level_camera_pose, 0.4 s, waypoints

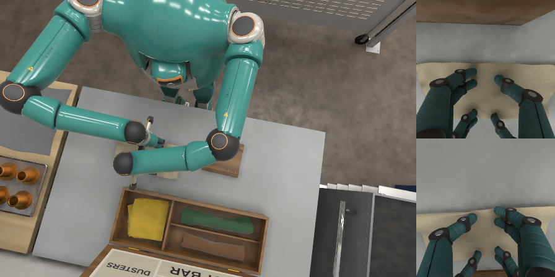R -224 932 138, 0 100 0, 98 0 -22, 29, tips 0 -24 145, 12 23 146, -12 23 146. L -245 933 40, 0 100 -1, -97 0 22, 30, tips 0 24 145, 12 -23 146, -12 -22 146. Base. Camera 1804, 0 99 17, 100 0 0
R444733284500600500598500478029t500500500i500500500m500500500 L439733260500600499403500522030t500500500i500500500m500500500 B500500500

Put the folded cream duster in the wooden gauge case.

R444734284 L439735260500600499403500522028t500498500i500501500m500501500
